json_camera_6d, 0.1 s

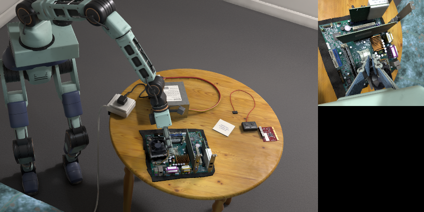R 43 170 1983, 20 87 44, 9 43 -90, 9. Camera 1548, 8 -71 -70
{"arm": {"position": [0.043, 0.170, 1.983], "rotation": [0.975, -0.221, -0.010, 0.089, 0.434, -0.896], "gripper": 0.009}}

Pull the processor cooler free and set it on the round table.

{"arm": {"position": [0.043, 0.170, 1.981], "rotation": [0.974, -0.227, -0.011, 0.095, 0.452, -0.887], "gripper": 0.000}}
